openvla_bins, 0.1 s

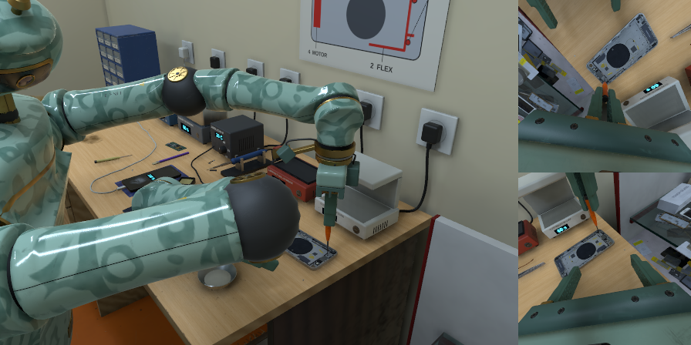R 8 138 776, 81 41 41, 22 44 -87, 90. L 132 83 786, 2 89 46, 23 -46 86, 10. Base. Camera 529, -2 -89 -46

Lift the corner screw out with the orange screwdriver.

128 128 128 128 128 128 209 126 126 128 127 145 136 0 128 128 128
